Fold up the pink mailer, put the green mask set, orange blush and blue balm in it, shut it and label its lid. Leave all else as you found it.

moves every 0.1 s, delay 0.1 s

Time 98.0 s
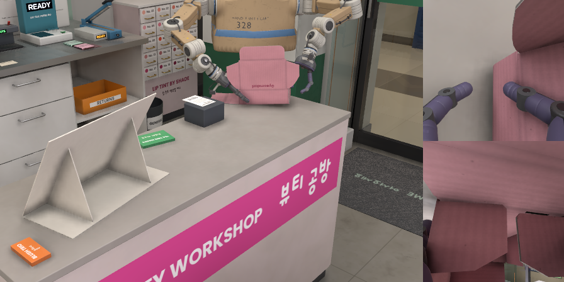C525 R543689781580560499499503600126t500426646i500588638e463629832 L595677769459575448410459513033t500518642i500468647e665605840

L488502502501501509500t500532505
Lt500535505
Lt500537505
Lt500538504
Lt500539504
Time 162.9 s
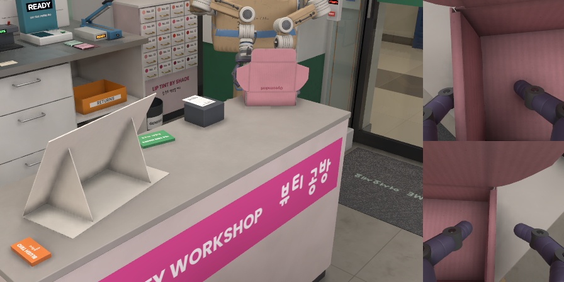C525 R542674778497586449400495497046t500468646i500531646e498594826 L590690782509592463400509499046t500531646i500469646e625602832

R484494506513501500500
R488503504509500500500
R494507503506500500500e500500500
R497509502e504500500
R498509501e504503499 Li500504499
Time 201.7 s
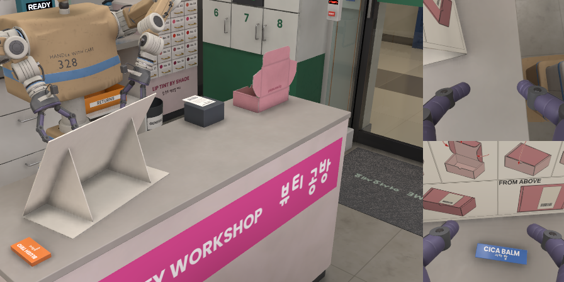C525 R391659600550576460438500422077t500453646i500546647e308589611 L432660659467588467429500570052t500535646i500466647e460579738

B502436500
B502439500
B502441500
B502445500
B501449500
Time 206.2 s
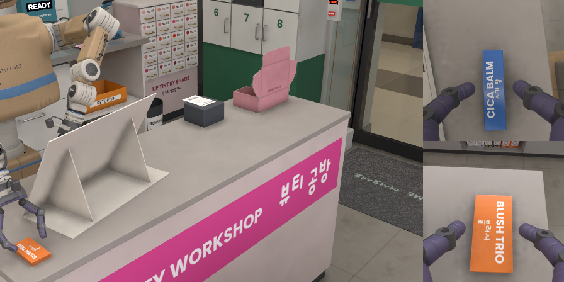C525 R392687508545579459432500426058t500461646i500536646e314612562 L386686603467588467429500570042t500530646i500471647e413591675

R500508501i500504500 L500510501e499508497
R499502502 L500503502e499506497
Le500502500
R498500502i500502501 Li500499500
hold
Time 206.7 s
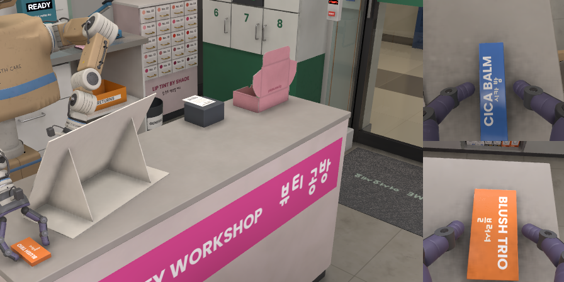C525 R393692508546579458432500426064t500459646i500540646e315616564 L385692603467588466429500570043t500530646i500471646e412594673

R498499502t500499500
R498498502 L500499502
hold
Ri500502500
Ri500503500
hold
Rt500505500i500496500 Lt500495500i500504500
hold
Rt500505500i500495500
R499498502t500505500i500495500 Lt500495500i500504500
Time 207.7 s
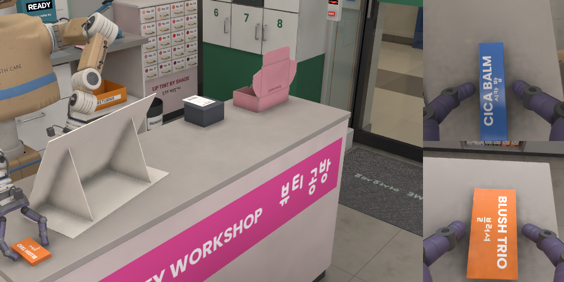C525 R392692508545579458432500426061t500461646i500539647e315615563 L385692603467588467429500570039t500528646i500473646e412594673

Rt500505500i500495500 Lt500495500i500504500
Rt500505500i500495500 Lt500495500i500504500
Rt500505500i500495500 Lt500495500i500504500
Rt500505500i500495500 Lt500495500i500504500
Rt500501500i500498500 Lt500495500i500504500
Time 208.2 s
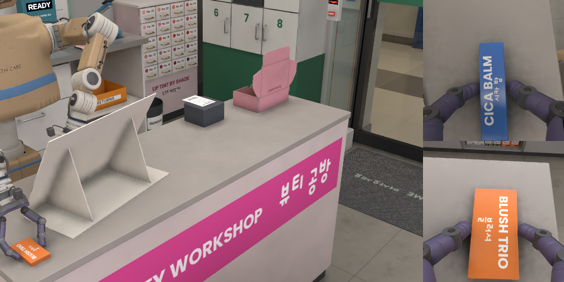C525 R392692508545579458432500426050t500468646i500535647e315615563 L385692603467588467429500570029t500524646i500478646e412594673

Rt500504499i500493499 Lt500494499i500504500
Rt500506498i500489498 Lt500497499i500503499
Lt500494497i500508497
R499496502t500507499i500488498 L500497501t500493497i500510496
R498484502i500489498 L500486501t500492498
R496470502 L500471502t500494499i500508498
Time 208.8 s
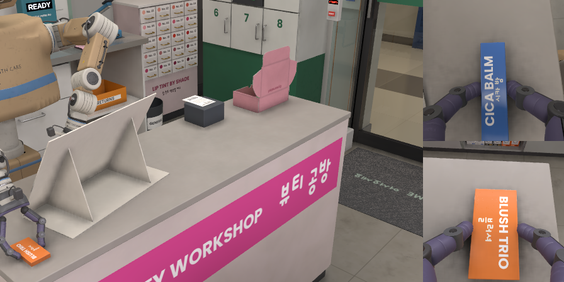C525 R392691508545579459432500426047t500469646i500533647e315615563 L386691603467588467429500570023t500521646i500481646e412594673

R491458503 L500459503t500496499i500504499
R486454505499500499500 L501455505500497500500t500497499
R476456511497500497500 L506460510500491500500
R467464518496500496500 L510473515500486501500
R469474522496500495500 L510483514500487501500
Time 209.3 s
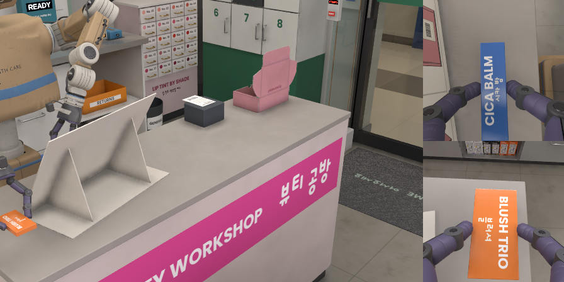C525 R384670510548576456432500427047t500469646i500533647e303600557 L388671605471588463423500563024t500521646i500480646e412580680

R477485522497500496500 L508492511500490500500
R481489521497500497500 L508496510500491500500
R481490521497500497500 L507496510500491500500
R484490523498500497500 L506496510500491500500
R487491526498500498500 L506497510500492500500
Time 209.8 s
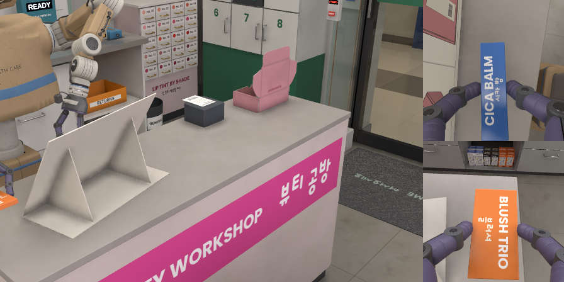C525 R372662521553569451432501427047t500469646i500533647e284594553 L392668611478588458412500547024t500521646i500480646e416575688

R489492527498500498500e497491502 L507497510500492500500
R491492527498500498500e499492502 L507497510500491500500
R493493529e504494502 L506497510500491500500
R496495529e510494503 L506497509500492500500
R498495530499500500500e515491505 L507497509500491500500e505502506
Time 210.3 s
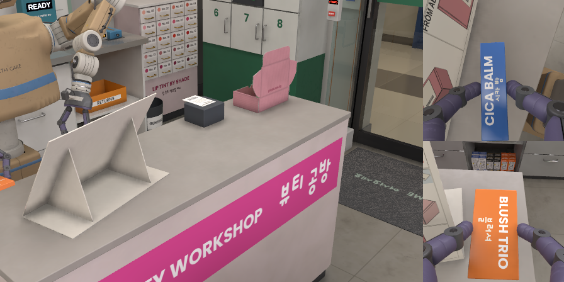C525 R367658536556565449432501426047t500469646i500533647e280590553 L396667615485588455405500532024t500521646i500480646e417573692

R499495529e518490507 L506497509500491500500e507504507
R500496530500500500500e521489508 L506497510500491500500
R502497531e527488511 L506497510500491500500
R504497530 L506497509500492500500
R504498530500500501500 L506498509500492500500e504502505
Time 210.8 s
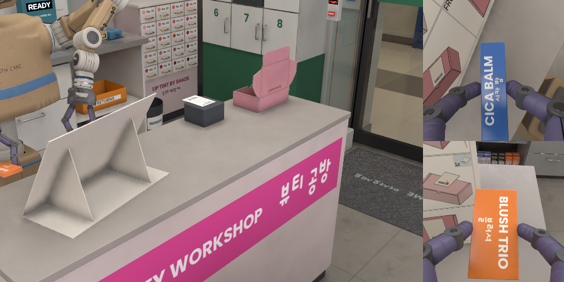C525 R367657551557565449433501426047t500469646i500533647e291584557 L400666620492588453401500516024t500521646i500480646e420572697

R505499530501500501500e530487519 L507498510501491500500e506504506
R506499530501500501500e530482524 L507497510500491500500e505504505
R506499529501500502500e529483526 L506496509500491499500e503501504
R507499529502500502500e526485527 L505497509500491500500e501499503
R507500529502500502500e524486528 L505497508500491500500
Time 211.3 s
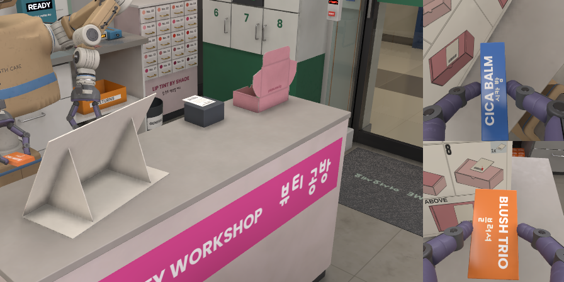C525 R370657567555567450433500426047t500469646i500533647e307575569 L404665624501588453400500499024t500521646i500480646e422573700

R507500528502500502500e521491526 L506497509500492500500
R508500528502500502500 L506497509500492500500
R508500528502500502500e516494524 L506497508500491500500
R508500527502500502500e514491527 L505497508500491499500
R508500527502499502500e513495524 L505497508500491499500
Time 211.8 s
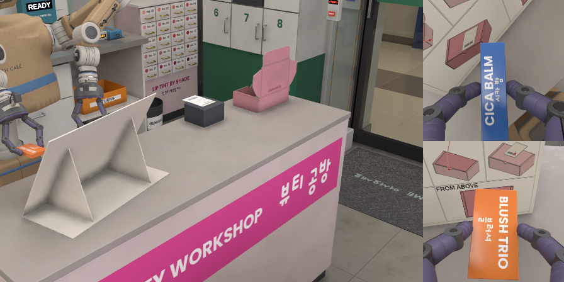C525 R375658582552571453433500426047t500469646i500533647e319570585 L408664629508588454402500482024t500521646i500480646e422571703

R508501528503499503500 L505497509500491500500
R510501529503500503500 L506497509500491500500
R513502538504500504500 L509496511501488500500
R514503544505499505500 L510496515501484500500
R509501530504499503500e511508512 L511495516500483500500
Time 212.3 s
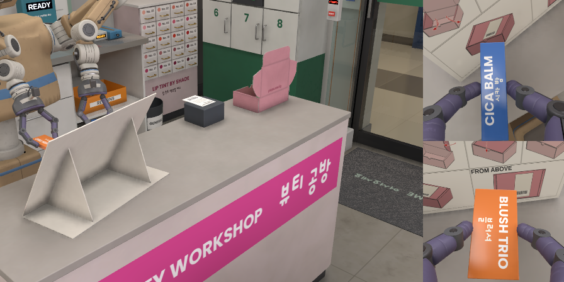C525 R382660600548577457433500426047t500469646i500533647e327569598 L413663634517588457407500463024t500521646i500480646e420568704

Re505506501 L512495516500483500500
L512496515500482499500
R498499499 L511495515500482499500
R498499500500500500500 L511495515501482500500
L511496515501484500500e502503501
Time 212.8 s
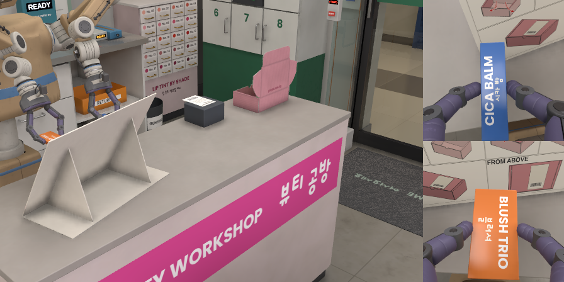C525 R383661605546579459433501425047t500469646i500533647e329570601 L420661643531588464425500434024t500521646i500480646e418565705

L507496509500490499500
hold
hold
hold
L498499500
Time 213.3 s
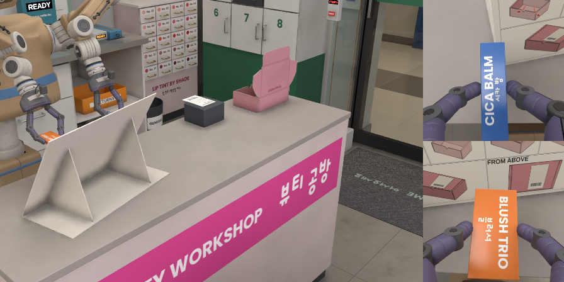C525 R383661605546579459433501425047t500469646i500533647e329570601 L423660646535588469434500425024t500521646i500480646e418565706

hold
R498499499 L497499499
hold
hold
hold
hold
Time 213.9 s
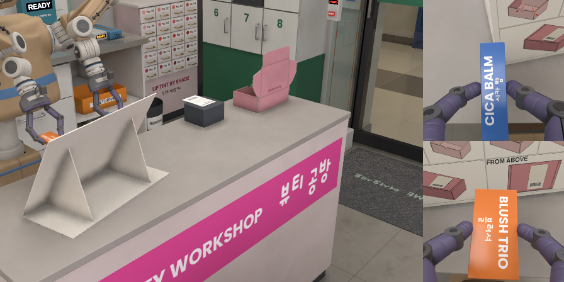C525 R383661605546579459433501425047t500469646i500533647e329571601 L423661646535588469433500425024t500521646i500480646e418565705

Re503509492 L499499500500500501500
Re506517486
Re506519485 L498499500500500500500
Re504515488 L498498500
hold
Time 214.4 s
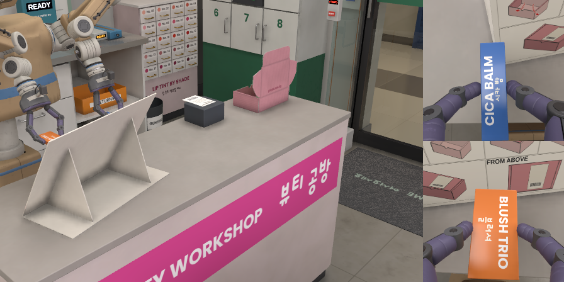C525 R383661605546579459433501425047t500469646i500533647e331576596 L423661646535588469433500425024t500521646i500480646e418565705

hold
hold
B500501500
B500505500
B500510500
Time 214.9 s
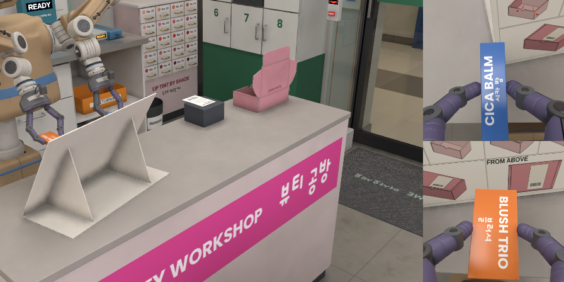C525 R383661605546579459433501425047t500469646i500533647e331577595 L423661646535588469433500425024t500521646i500480646e418565706

B499515500
B499520499
B499524499
B499529499
B499534499
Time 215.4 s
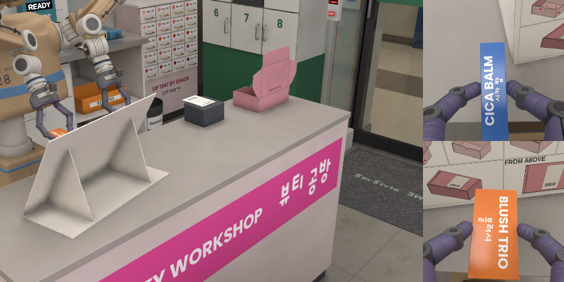C525 R390661613546579459433501425047t500469646i500533647e337577602 L429661654535588469433500425024t500521646i500480646e424565712

B499537499
B499542500
B499546500
B498551499
B498553498
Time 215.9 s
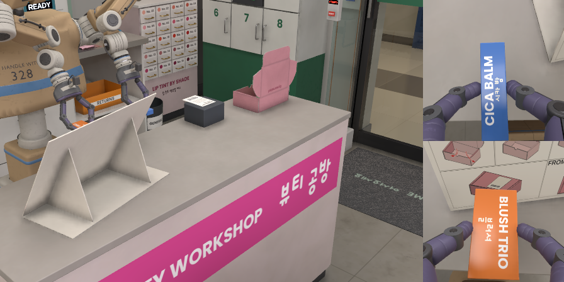C525 R404661630546579459433501426047t500469646i500533647e351577619 L444661671535588469433500426024t500521646i500480646e438565728

B499556499
B499560499
B498564499
B498564498
B498566498
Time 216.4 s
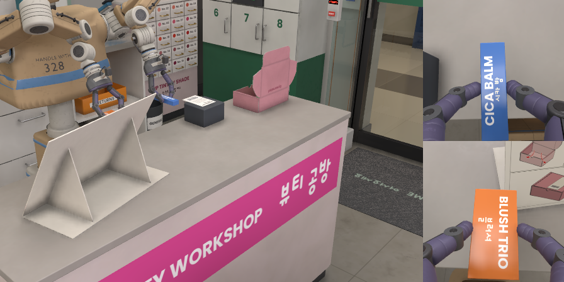C525 R425661655546579459433501426047t500469646i500533647e371577643 L465661695534588468433500426024t500521646i500480646e459565752

B498570499
B497571499
B497571498
B498572498
B498573499
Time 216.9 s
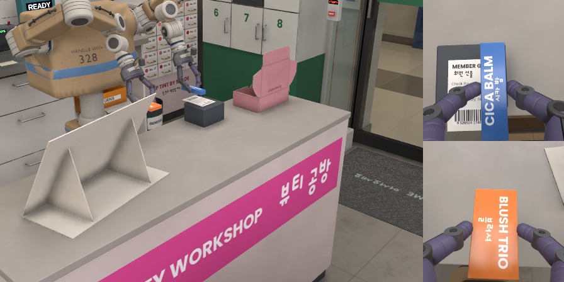C525 R449661684546579459432501427047t500469646i500533647e395577672 L490661724534588468432500426024t500521646i500480646e484565780

R499499499 B498573499
B498573498
B498572498
B498571498
B498570499
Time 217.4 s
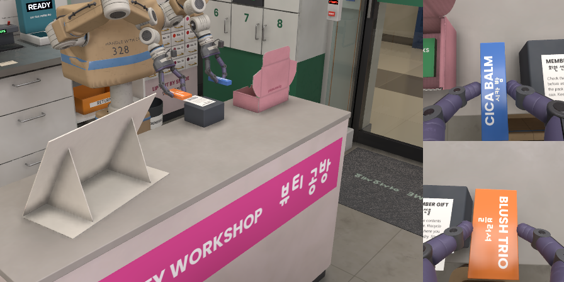C525 R476661713545579458432501427047t500469646i500533647e421577701 L516661753534588468432500427024t500521646i500480646e510565810

B498569499
B498567499
B498565498
B498561498
B498560499
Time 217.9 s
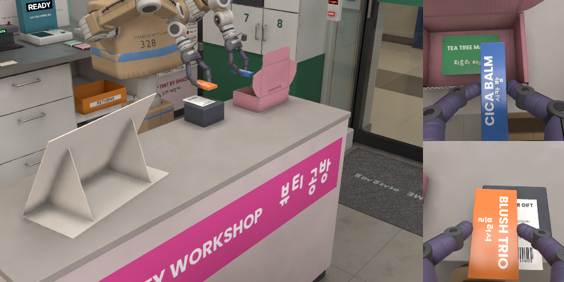C525 R500661740545579458431500427047t500469646i500533647e445577729 L540661780534588468431500427024t500521646i500480646e535565837

B498558499
B498554499
B498550499
B499546499
B499541499
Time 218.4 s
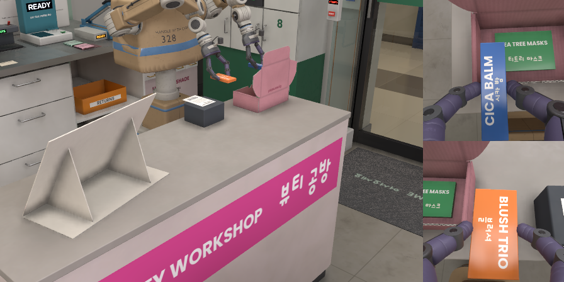C525 R519661762545579458431500428047t500469646i500533647e465577752 L560661802534588467431500428024t500521646i500480646e555565859

B499538499
B499533499
B499529499
B499524500
B499520500
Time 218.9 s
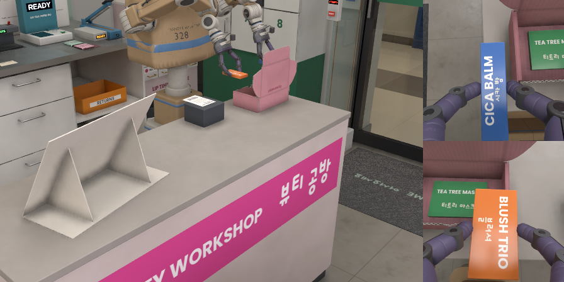C525 R531661776545579458431500428047t500469646i500533647e478577767 L572661816534588467431500428024t500521646i500480646e569565874

B500515499
B500510499
hold
hold
hold
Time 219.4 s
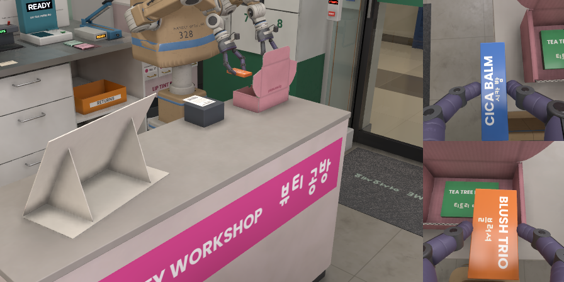C525 R535661780545579458431500428047t500469646i500533647e483577772 L576661820534588467431500428024t500521646i500480646e574565879

hold
hold
R515507492e501500502
R532514482500499500500e505506503
R538516479e508515500
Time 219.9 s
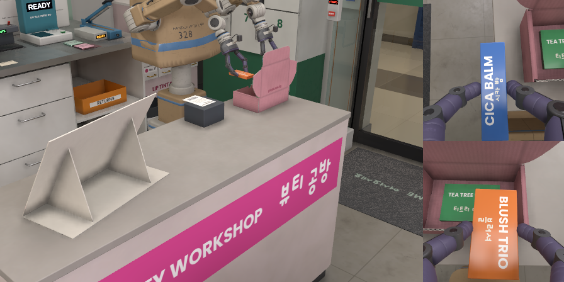C525 R540663778544579457431500428047t500469646i500533647e483577773 L576661820534588467431500428024t500521646i500480646e574565879

R536519480
R527527484
R517534489500499499500e512538493
R507534494e509538491
R501532497e506533493
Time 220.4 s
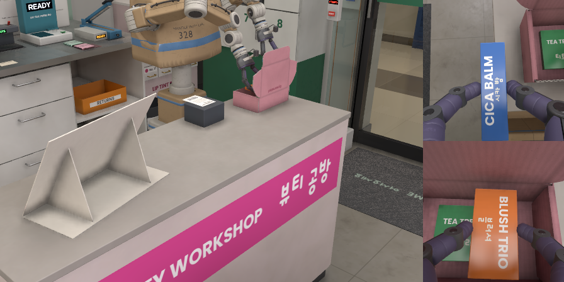C525 R555678769544579458431500427047t500469646i500533647e488590772 L576661820534588467431500428024t500521646i500480646e574565879

R499526499e505529495
R499518500e503524495
R499510500e500514496
Re500506498
R498500500
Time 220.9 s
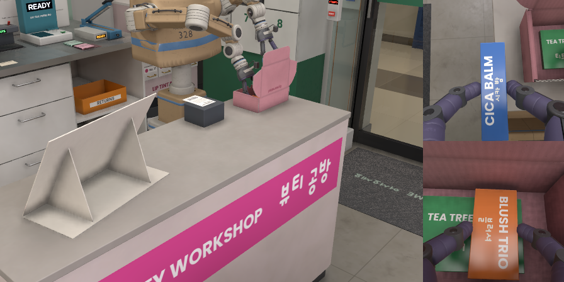C525 R556688769545579458432500427047t500469646i500533646e490603770 L576661820534588467431500428024t500521646i500480646e574565879

hold
Rt500506498i500492499
Rt500502500i500497500
Rt500499500i500501500
Rt500497500i500503500
Rt500495500i500505500
Rt500492500i500507500
Rt500492500i500507500
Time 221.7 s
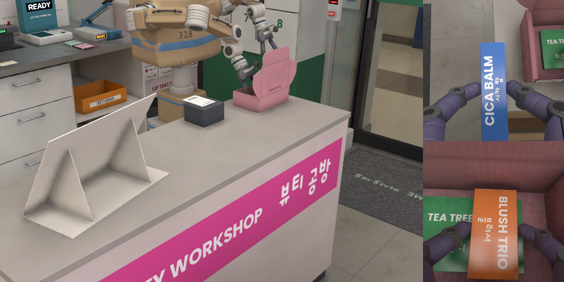C525 R556688769545579458432500427053t500466646i500535646e490603770 L576661820534588467431500428024t500521646i500480646e574565879

Rt500493500i500507501
R498498501i500500501
R498485501i500498500
R498470501t500501500
R497460502t500503500
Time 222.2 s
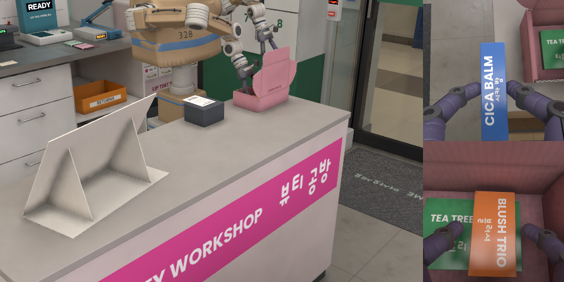C525 R556684769545579458432500427065t500458646i500540647e490602769 L576661820534588467431500428024t500521646i500480646e574565879

R494458501i500499500 L497499497
R488458493503498501500t500502500 L493502482
R480461483506496502500 L489505466
R472464473509494502500 L486507458
R467466467512492501500 L485508457i500506498
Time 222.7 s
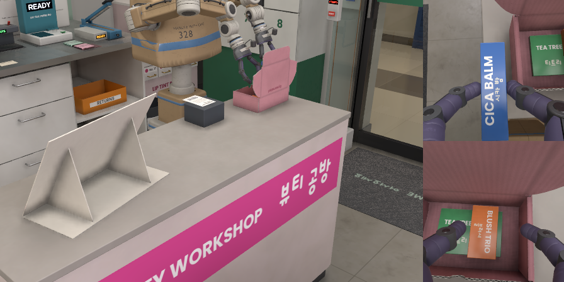C525 R550663765546582465435504424061t500461646i500538647e481587762 L574663810534589468431500428024t500521646i500480646e571567871

R466468466513491501500 L486507459499499499500t500496499i500507498
R466468466513491502500 L487507460t500495499i500508497
R466467466513491502500 L488511461i500509497
R469470469512492502500 L490515466t500494498i500510497
R481481481508495502500 L495524476t500493498
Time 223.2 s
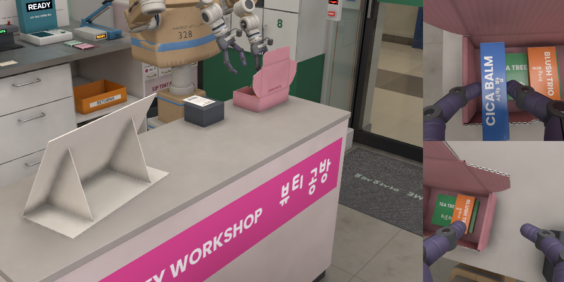C525 R532646746547588492448521418061t500461646i500538647e449581740 L567669787534588468432500427024t500521646i500481646e561575852

R494492494503498501500 L500533487e500533483
L503533495499500500500e507536488
L502529499e507531492
R499499502 L500521500e504522495
L499516501t500496499i500507498e504519497
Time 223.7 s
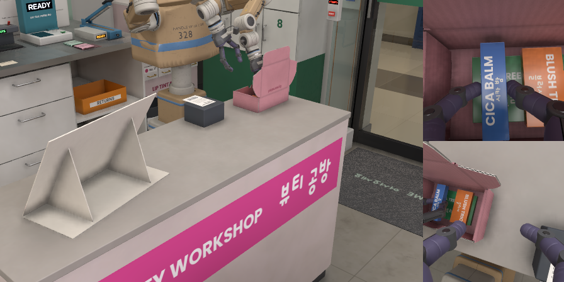C525 R529643743546589498450524417061t500461646i500538647e443581738 L566685780534588468432500427023t500521646i500481646e560591844

L500508502t500497499i500505499e504512499
Le502505500
hold
Lt500496499i500506498
Lt500495499i500507498
Lt500494498i500508497
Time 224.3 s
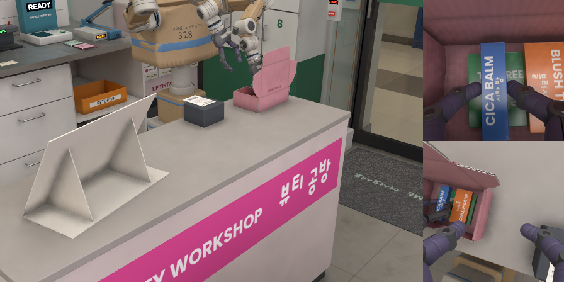C525 R528643743546589498450524417061t500461646i500538647e442581738 L566688780534588467432500427024t500521646i500481646e562596843

Li500509497
R501499503 Lt500493498i500510497
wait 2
R500498502
hold
Rt500505500i500495500 Lt500496499i500506498
Lt500499500i500501500
Rt500505500i500495500 Lt500502500i500498500
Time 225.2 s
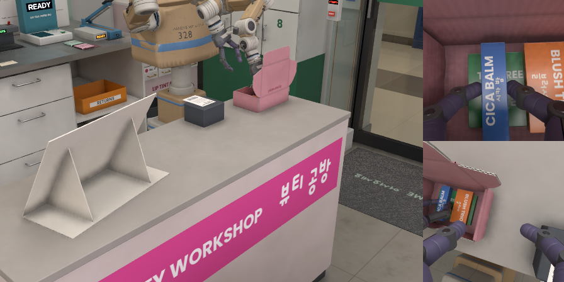C525 R529643743546589498450524417059t500462646i500538647e443581738 L566688780534588467432500427024t500521646i500481646e562596843

Rt500502500 Lt500504500i500496500
Rt500506499i500492499 Lt500506500i500494500
Rt500502500i500498500 Lt500506500i500493500
Lt500506500i500493500
Lt500505500
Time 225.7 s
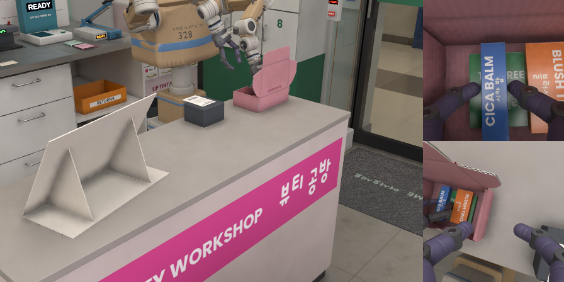C525 R529643743546589498450524417044t500469646i500530646e443581738 L566688780534588468432500427033t500526646i500476646e562596843

Rt500499500 L500494501i500496501
L499480502t500500501i500500501
L499467502t500494499i500508499
L498461503t500498500i500502500
L501458506500501501500t500499500
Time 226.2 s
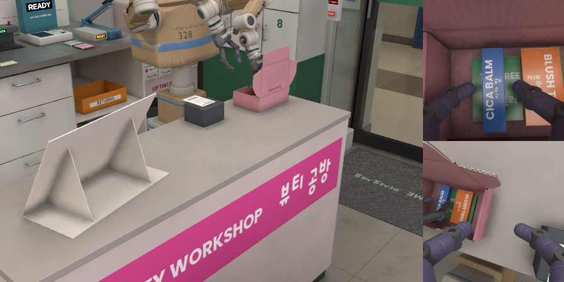C525 R529643743546589498450524417047t500468646i500531647e443581738 L566681780535588468432500427039t500528646i500473647e562591845

L508458514499502503500
L516461522498504505500
L525466529497506507500
L530467534497508508500
L531468536497508508500
